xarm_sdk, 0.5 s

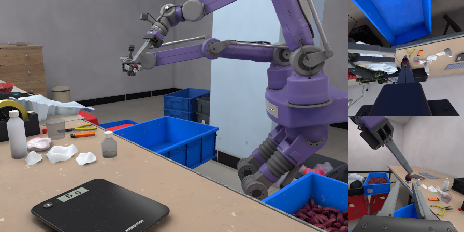R 606 126 201, -35 94 0, 94 35 1, 34. L 596 166 240, 55 40 -74, -59 81 0, 0. Camera 355 1376 333, 7 -96 -25, -100 -7 0
right.set_servo_cartesian([606.2, 125.6, 201.4, 93.4, -89.3, -163.0])
right.set_gripper_position(357)
left.set_servo_cartesian([595.9, 166.0, 239.8, 180.0, 42.6, -144.1])
left.set_gripper_position(4)

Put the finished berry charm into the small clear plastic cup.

right.set_servo_cartesian([594.5, 75.6, 200.6, 91.1, -89.3, -160.6])
left.set_servo_cartesian([638.9, 221.7, 244.3, 179.5, 40.9, -147.3])
left.set_gripper_position(0)
